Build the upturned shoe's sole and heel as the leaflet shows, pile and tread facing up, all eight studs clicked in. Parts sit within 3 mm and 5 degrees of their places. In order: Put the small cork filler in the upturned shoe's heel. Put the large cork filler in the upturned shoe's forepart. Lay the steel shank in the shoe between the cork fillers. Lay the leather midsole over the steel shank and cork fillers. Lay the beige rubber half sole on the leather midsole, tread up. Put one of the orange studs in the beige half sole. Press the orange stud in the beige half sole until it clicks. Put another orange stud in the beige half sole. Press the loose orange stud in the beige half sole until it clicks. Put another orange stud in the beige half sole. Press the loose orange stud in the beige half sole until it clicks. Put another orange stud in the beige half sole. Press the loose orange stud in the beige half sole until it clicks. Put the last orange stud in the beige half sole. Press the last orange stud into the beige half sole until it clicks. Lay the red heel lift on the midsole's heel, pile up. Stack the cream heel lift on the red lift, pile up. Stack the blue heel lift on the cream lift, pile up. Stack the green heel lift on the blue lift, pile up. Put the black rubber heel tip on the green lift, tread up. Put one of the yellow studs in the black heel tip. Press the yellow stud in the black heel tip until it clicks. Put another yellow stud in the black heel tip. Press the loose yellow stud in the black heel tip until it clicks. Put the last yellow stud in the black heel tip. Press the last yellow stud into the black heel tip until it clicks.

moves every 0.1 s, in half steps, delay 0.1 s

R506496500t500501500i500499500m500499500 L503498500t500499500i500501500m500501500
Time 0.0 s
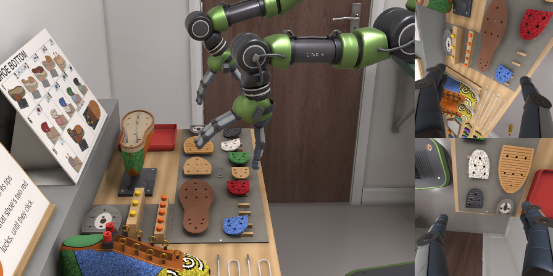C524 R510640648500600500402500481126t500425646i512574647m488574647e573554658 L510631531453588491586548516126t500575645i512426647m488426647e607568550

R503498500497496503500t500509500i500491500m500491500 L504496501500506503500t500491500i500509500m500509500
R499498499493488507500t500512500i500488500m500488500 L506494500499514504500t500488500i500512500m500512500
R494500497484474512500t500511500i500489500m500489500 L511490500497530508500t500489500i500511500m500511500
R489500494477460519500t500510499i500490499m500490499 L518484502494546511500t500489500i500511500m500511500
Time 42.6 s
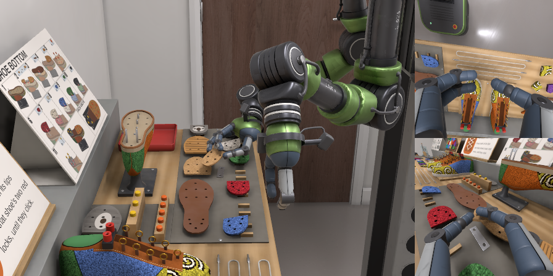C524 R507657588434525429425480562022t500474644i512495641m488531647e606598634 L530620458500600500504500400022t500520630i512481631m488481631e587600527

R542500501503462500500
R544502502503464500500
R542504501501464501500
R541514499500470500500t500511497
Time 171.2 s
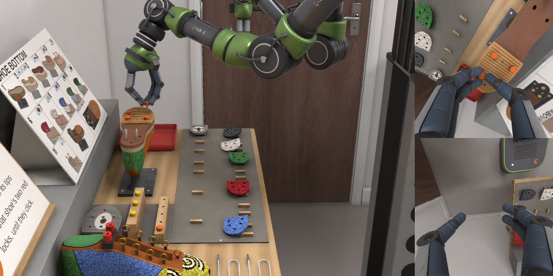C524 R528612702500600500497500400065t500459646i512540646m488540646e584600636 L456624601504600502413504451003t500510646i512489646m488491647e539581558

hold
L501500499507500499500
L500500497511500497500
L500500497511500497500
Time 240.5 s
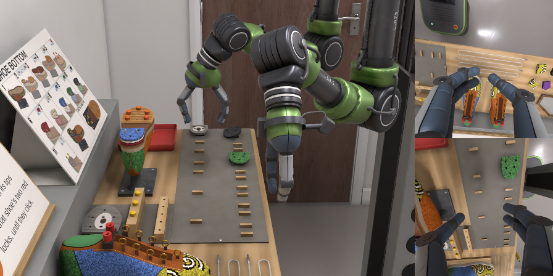C524 R498631584500600502600500499069t500456646i512542647m488542647e579600631 L530613458500600500504500400015t500517646i512484646m488484646e585600525

R598582587
R593584582
R581596572
R566604556
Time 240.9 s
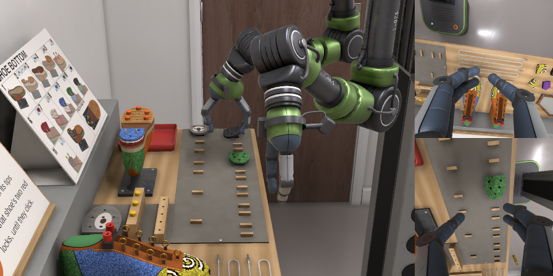C524 R512645597500600501600500499069t500456646i512542647m488542647e598599645 L530613458500600500504500400015t500517646i512484646m488484646e585600525

R542600537
R522582520
R510552507499498501500
R504526501
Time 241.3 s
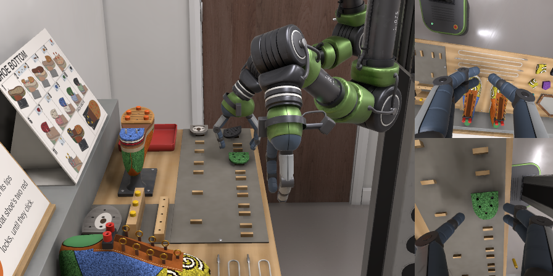C524 R519660603500600501600500499069t500456646i512542647m488542647e607596651 L530613458500600500504500400015t500517646i512484646m488484646e585600525

hold
R501502501500500500500
hold
hold
R504512501
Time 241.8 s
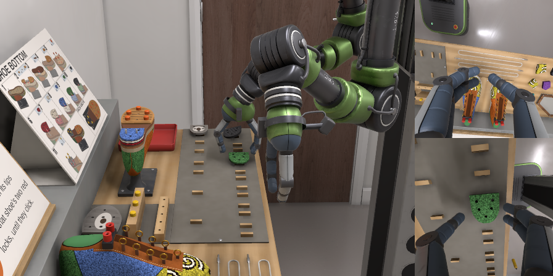C524 R519662603500600500600500500069t500456646i512542647m488542647e607596651 L530613458500600500504500400015t500517646i512484646m488484646e585600525

R507526502
R507536502
R507536502
R504524501
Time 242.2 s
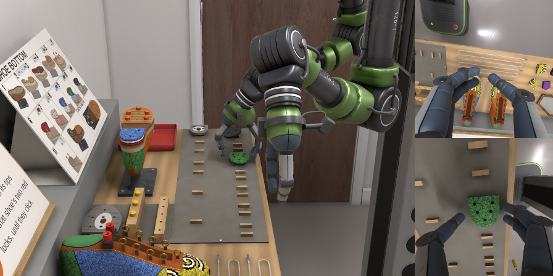C524 R520666603500600500600500500069t500456646i512542647m488542647e607596651 L530613458500600500504500400015t500517646i512484646m488484646e585600525

R503512500
hold
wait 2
R500502500
hold
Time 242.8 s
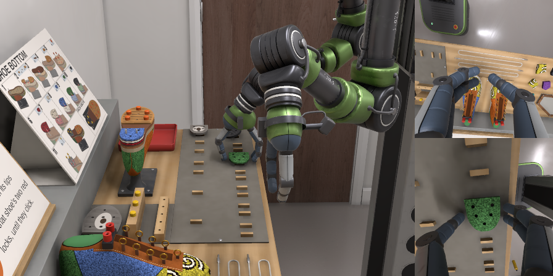C524 R520668603500600500600500500069t500456646i512542647m488542647e607596651 L530613458500600500504500400015t500517646i512484646m488484646e585600525

hold
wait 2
Rt500505500i500495500m500495500
hold
Rt500505500
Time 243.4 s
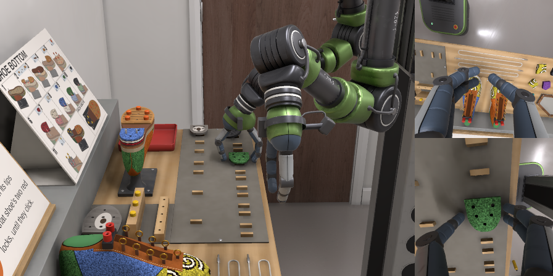C524 R520669603500600500600500500068t500457646i512541647m488542647e607596651 L530613458500600500504500400015t500517646i512484646m488484646e585600525

Rt500505500i500495500m500495500
Rt500505500i500495500m500495500
Rt500505500i500495500m500495500
Rt500499500i500500499m500495500
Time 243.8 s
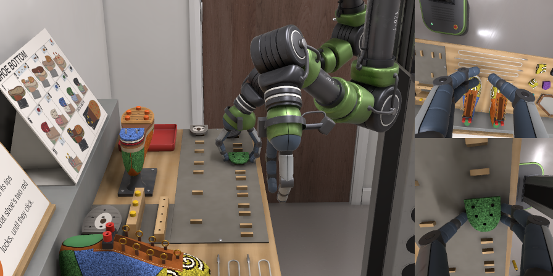C524 R520669603500600500600500500056t500463646i512536647m488536647e607596651 L530613458500600500504500400015t500517646i512484646m488484646e585600525

Rt500501500i500499500m500499500
Rt500505499i500496499m500497499
Rt500507499
R501486499t500506499
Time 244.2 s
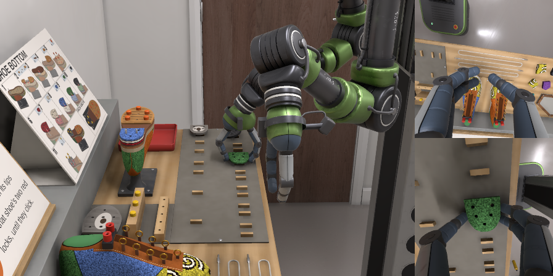C524 R520669603500600500600500500054t500464646i512535647m488534647e607596651 L530613458500600500504500400015t500517646i512484646m488484646e585600525

R501462499
R492434491
R476414478m500497500
R457406461
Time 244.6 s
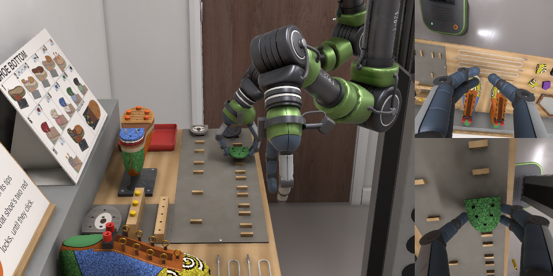C524 R519662602500600500600500500053t500465645i512535647m488534646e607596652 L530613458500600500504500400015t500517646i512484646m488484646e585600525

R437404444
R426406432
R419406425
R418406424
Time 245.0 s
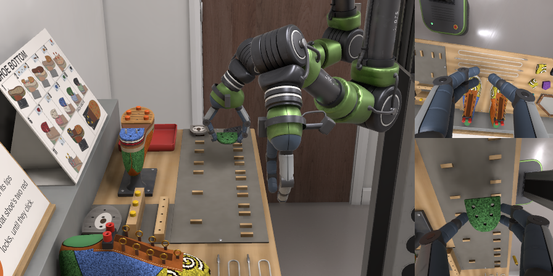C524 R509647594500600500600500500053t500465645i512535647m488534647e598599646 L530613458500600500504500400015t500517646i512484646m488484646e585600525

R418404424
R416406425
R411410425
R402422428
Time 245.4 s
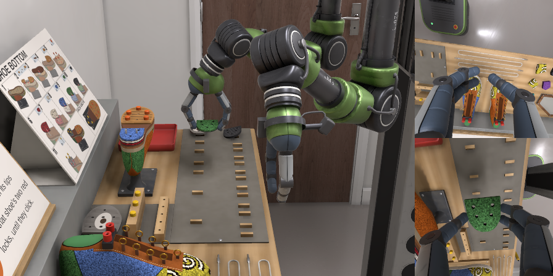C524 R496633581500600500600500500053t500465645i512535647m488534647e581600633 L530613458500600500504500400015t500517646i512484646m488484646e585600525

R391438433
R381458440
R372478448
R368492455
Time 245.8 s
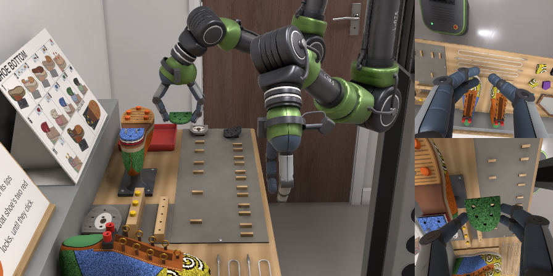C524 R478624570501600501600499500053t500465645i512535647m488534647e563597620 L530613458500600500504500400015t500517646i512484646m488484646e585600525

R368502461
R379506467
R403506474
R434504483
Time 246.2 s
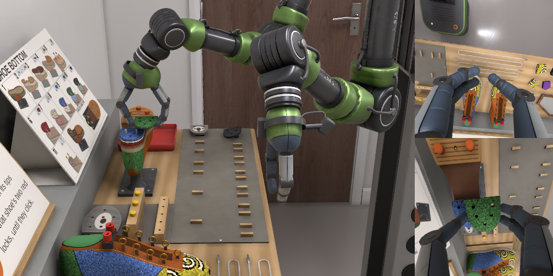C524 R458624563501600501600499500053t500465645i512535647m488534647e546589610 L530613458500600500504500400015t500517646i512484646m488484646e585600525

R465502492
hold
hold
hold
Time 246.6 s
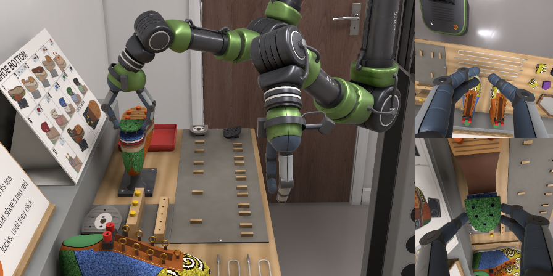C524 R451624561501600501600499500053t500465645i512535647m488534647e540585607 L530613458500600500504500400015t500517646i512484646m488484646e585600525

hold
R501502501
R501504501499500499500
R503508503
R503508503
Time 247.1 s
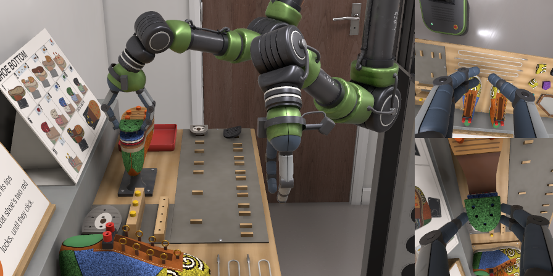C524 R451625561501600500600499500053t500465645i512535647m488534647e540585607 L530613458500600500504500400015t500517646i512484646m488484646e585600525

R503508503
R503508503
R500508503
hold
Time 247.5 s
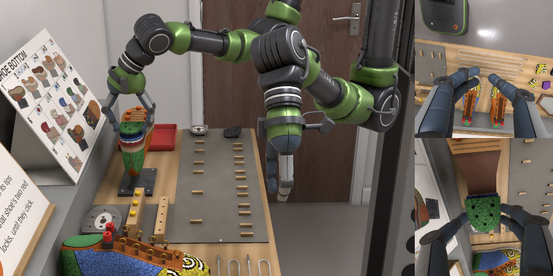C524 R451626561501600500600499500053t500465645i512535647m488534647e540585607 L530613458500600500504500400015t500517646i512484646m488484646e585600525

R501504501
hold
hold
hold
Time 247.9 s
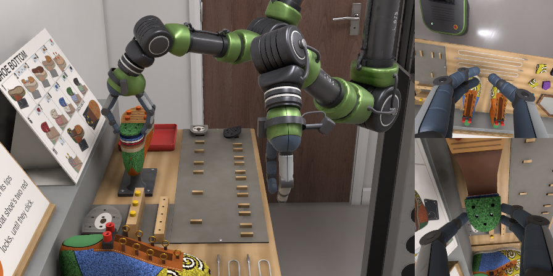C524 R451627561501600500600499500053t500465645i512536647m488534647e540585607 L530613458500600500504500400015t500517646i512484646m488484646e585600525

R503500503
hold
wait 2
R501504501
R501508501
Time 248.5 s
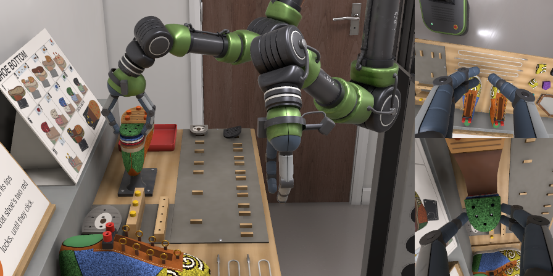C524 R451628561501600500600499500053t500465645i512536647m488534647e540585607 L530613458500600500504500400015t500517646i512484646m488484646e585600525

hold
hold
hold
hold
Rt500502500i500498500m500498500 L490504530500508500500t500508500i500492500m500492500
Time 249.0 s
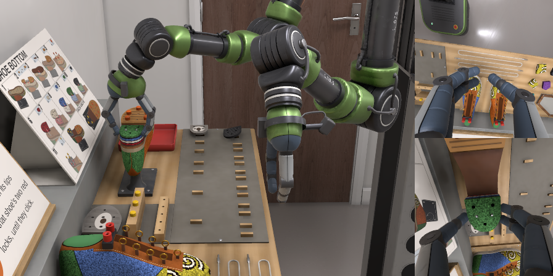C524 R451629561501600500600499500053t500465645i512536647m488534647e540585607 L530613458500600500504500400015t500517646i512484646m488484646e585600525

Rt500501500i500500501m500500501 L478510560501514499500t500517500i500483500m500483500
Rt500498500i500502500m500502500 L463516594503524500500t500524500i500476500m500476500
R503494503t500497500i500503500m500503500 L456520615503530500500t500521499i500479500m500479500
R507468504500502500500t500496500i500504499m500504499 L450522626503534500500
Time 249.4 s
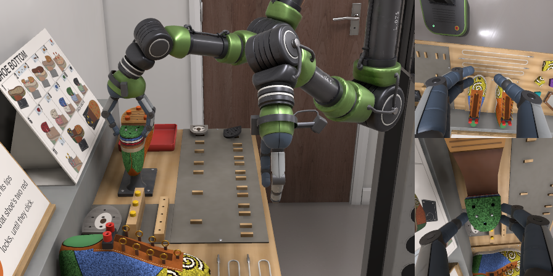C524 R451629561501600500600499500055t500464645i512537647m488535647e540585607 L526615465501600501498501400043t500531646i512471647m488471647e588600527

R515440513500506500500t500496500m500504500 L450524632501534499500t500506500
R542438540500520500500i500502500m500504500 L448524633504534499500
R569456572500534500500t500498500 L450526635504536499500
R593480596500544500500 L451524636504536499500
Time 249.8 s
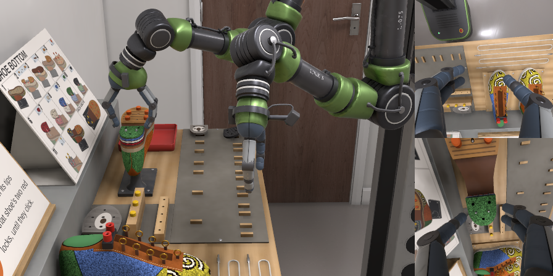C524 R453622563501600500600499496063t500460645i512540646m488539647e541585608 L518618485502600501480501402069t500544646i512458646m488458647e594600528

R604494608500548500500t500499500 L457524639504536499500
R608500612500550500500 L461524641504536499500
R607502614501552499500 L466526641504536499500
R601502616501554499500 L473526642504536499500
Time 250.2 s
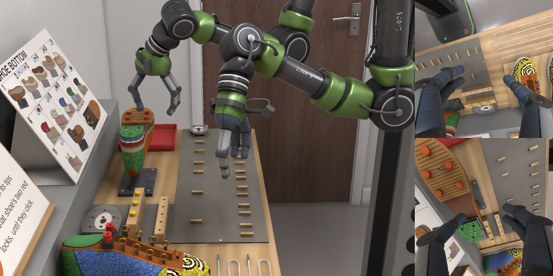C524 R467620578500600499596499472065t500459645i512541647m488540647e554593617 L510623506503600502461503408069t500544646i512458646m488458647e595600525

R594500620501554499500 L482528643504536499500
R586498626501554499500 L489526644504536499500
R578496633501552499500 L496526646504536499500
R568494640501552499500 L503526644504536499500
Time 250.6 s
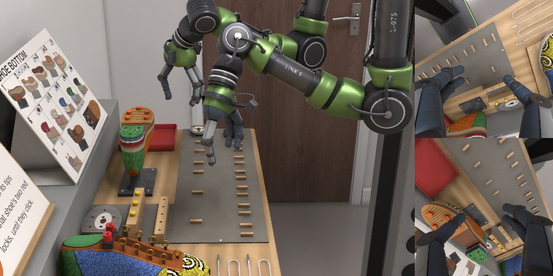C524 R482620597500600499584499446065t500459645i512541647m488540647e567598626 L506627528505600502444504417069t500544646i512458646m488458647e592600523

R560492642501552499500 L509526644504536499500
R556490644501552499500 L512526644506536497500
R553490644503552500500 L514526645506536497500
R553488644503552500500 L514526645506534497500
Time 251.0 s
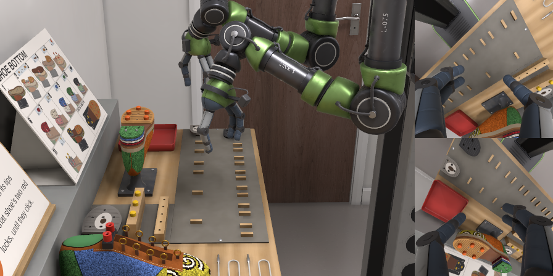C524 R492619619500600498565499424065t500459645i512541647m488540647e577600633 L507631551506600502429506430069t500544646i512458646m488458647e588600523

R553490644503552500500 L516526643504534499500
R556490644501550499500 L516526643504534499500
R556490644501548499500 L517526642504536499500
R558490644501544499500 L516526643504536499500
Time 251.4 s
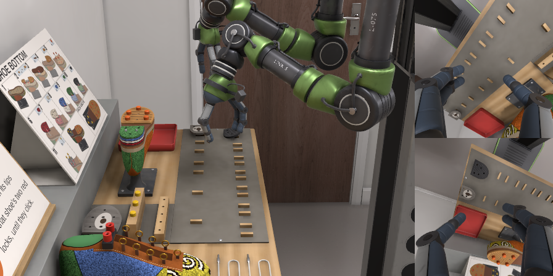C524 R500617642499600499542499409065t500459645i512541647m488540647e584600635 L509636574508600502417508445069t500544646i512458646m488458647e582600527

R560488642503540500500 L516526643504536499500
R563488640504536499500 L516526643506534497500
R565488640504534499500 L516526643506534497500
R567490638504530499500 L517526642506534497500
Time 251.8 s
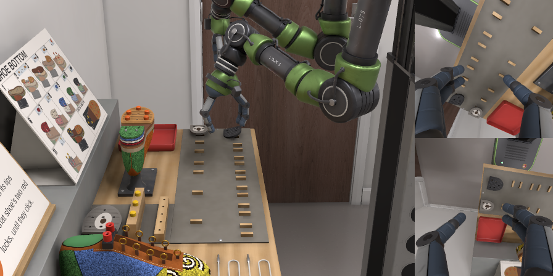C524 R509615665499600499520499402065t500459645i512541647m488540647e587600635 L511640597509600502408509463069t500544646i512458646m488458647e575599536

R568490637503526500500 L516526640503536497500
R568490634503522500500 L516524640504536499500
R569488628501518499500 L516524640504536499500
R560490609501514499500 L516526640504534499500
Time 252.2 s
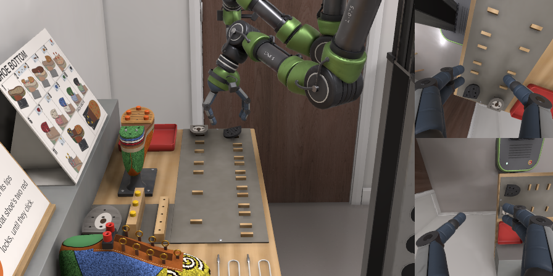C524 R519614686499600499505499400065t500459645i512541647m488540647e586600634 L513645620511599501402511481069t500544646i512458646m488458647e569596549

R548492584501510499500 L516532637504534499500
R530494551 L513552620504530499500
L512570596504526499500
L507578560503518500500
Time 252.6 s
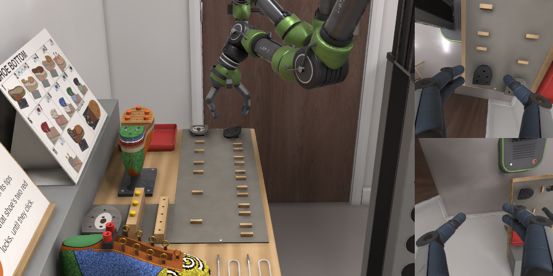C524 R527613702500600499498499400065t500459645i512541647m488540647e583600636 L515650642512599500401512500069t500544646i512458646m488458647e565589564

L505570528503512500500
R503498497 L501546507
L501524499
hold
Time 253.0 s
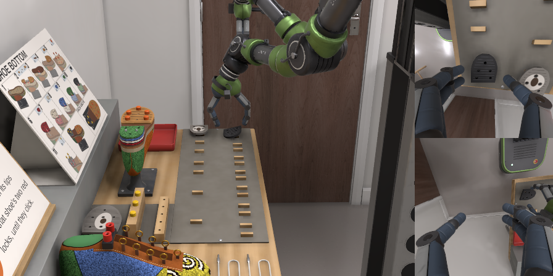C524 R527613703500600499498499400065t500459645i512541647m488540647e583600636 L516662650513599499401513509069t500544646i512458646m488458647e562585572

hold
hold
hold
hold
L500498497
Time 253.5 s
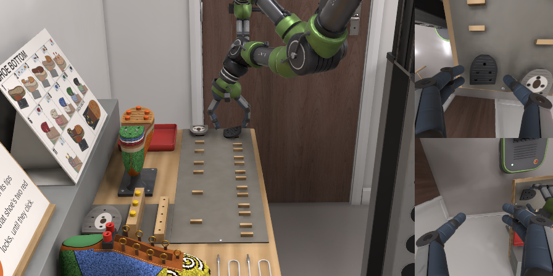C524 R527613703500600500498500400065t500459645i512541647m488540647e583600636 L516663650513599500401513509069t500544646i512458646m488458647e562585572

R501498496 L500498494
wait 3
R503498497
hold
hold
L506512500499498499500
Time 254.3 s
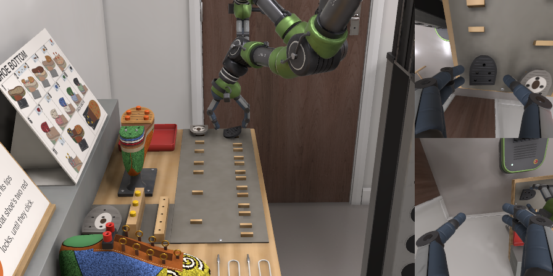C524 R527613703500600500498500400065t500459645i512541647m488540647e583600636 L516663649513599500401513509069t500544646i512458646m488458647e562585571

L510526502499498496500
L516530502
L520524500
L526514498499500499500
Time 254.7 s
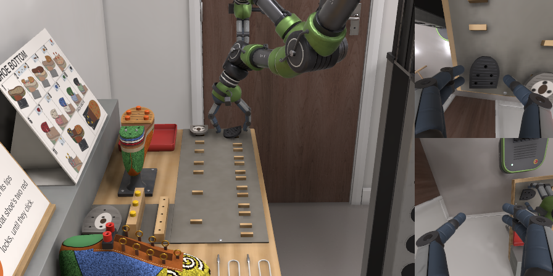C524 R527613703500600500498500400065t500459645i512541647m488540647e583600636 L517666650515599500401515508069t500544646i512458646m488458647e562584573

L528504495
L518494496500500503500
L506486497500500506500
L499482499501500510500
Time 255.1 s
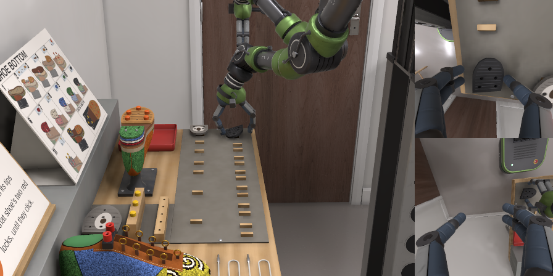C524 R527613703500600500498500400065t500459645i512541647m488540647e583600636 L520667649514599499401514508069t500544646i512458646m488458647e563585573

L499482499501500513500
L501484499501500516500
L503486497501500516500
L503486497501500516500
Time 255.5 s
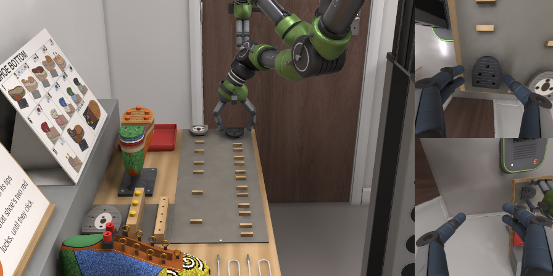C524 R527613703500600500498500400065t500459645i512541647m488540647e583600636 L520665649507600500401507508069t500544646i512458646m488458647e565586571

L503488497503500514500
L503492497501500510500
hold
hold
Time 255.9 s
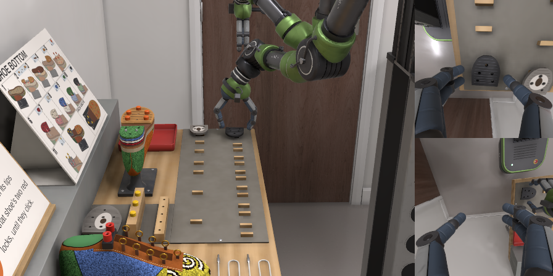C524 R527613703500600500498500400065t500459645i512541647m488540647e583600636 L520663649500600500400500508069t500544646i512458646m488458647e567588569

hold
L499510499500498500500
L494520500500496500500
L493528498
L496528499
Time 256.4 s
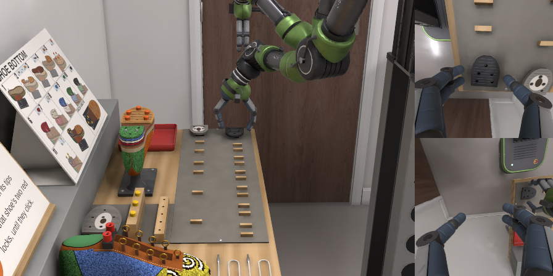C524 R527613703500600500498500400065t500459645i512541647m488540647e583600636 L519664649500600500400500507069t500544646i512458646m488458647e567587570

L500522497
hold
hold
hold
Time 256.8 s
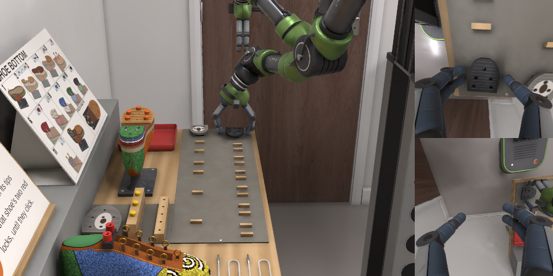C524 R527613703500600500498500400065t500459645i512541647m488540647e583600636 L519668649500600500400500506069t500544646i512458646m488458647e566586572

hold
Lt500495500i500505500m500505500
hold
Li500505500m500505500
Lt500495500i500505500m500505500
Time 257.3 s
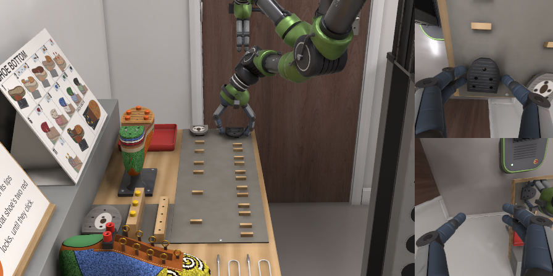C524 R527613703500600500498500400065t500459645i512541647m488540647e583600636 L519668649500600500400500506062t500540646i512461646m488461647e566586572

Lt500495500i500505500m500505500
Lt500495500i500505500m500505500
Lt500500499i500505500m500501500
Lt500498499i500501500m500501500
Lt500494499i500502500m500504500
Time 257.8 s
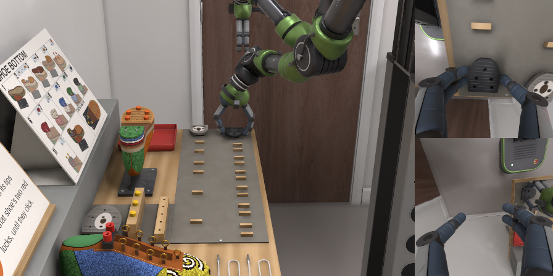C524 R527613703500600500498500400065t500459645i512541647m488540647e583600636 L519668649500600500400500506055t500537646i512466646m488465647e566586572

hold
L500484497
L500460497i500503499m500504499
L493434481
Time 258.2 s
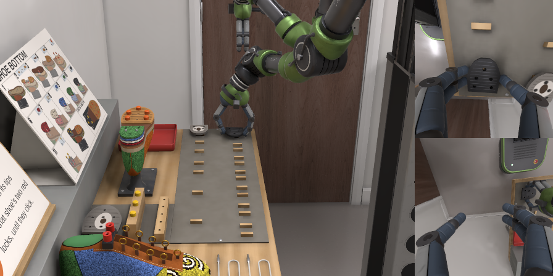C524 R527613703500600500498500400065t500459645i512541647m488540647e583600636 L519668649500600500400500506053t500536645i512466647m488465647e566586571

L481418457500498500500
L467416426
L455420402500498500500
L448426386500498500500
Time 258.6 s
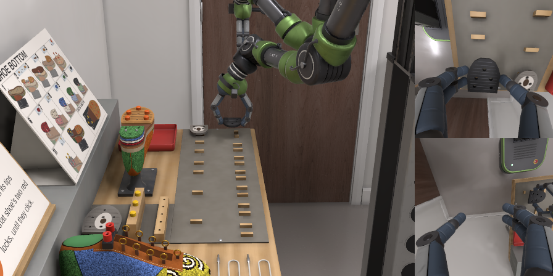C524 R527613703500600499498499400065t500459645i512541647m488540647e583600636 L516657645500600500400500505053t500535645i512466646m488465647e568590564

L444428379
L443430377500498500500
L443430377
L443432377499496501500
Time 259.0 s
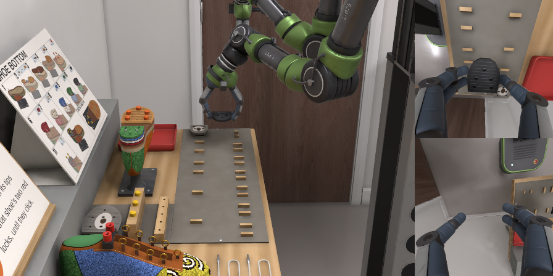C524 R527613702500600500498500400065t500459645i512541647m488540647e583600636 L507645626500600501400500505053t500535645i512466646m488465647e569595551

L441432376
L441432376
L441432376499498499500
L437434377
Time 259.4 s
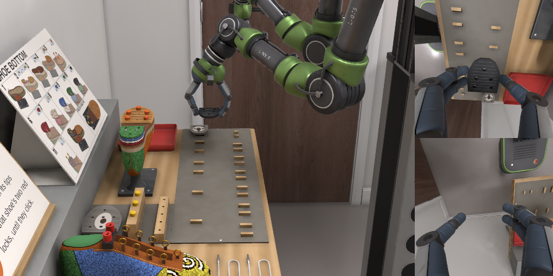C524 R527613703500600500498500400065t500459645i512541647m488540647e583600636 L498635607500600501400500503053t500535645i512466646m488465647e570598542

L431440380499498499500
L419450384499498501500
L406464391499498501500
L393480401
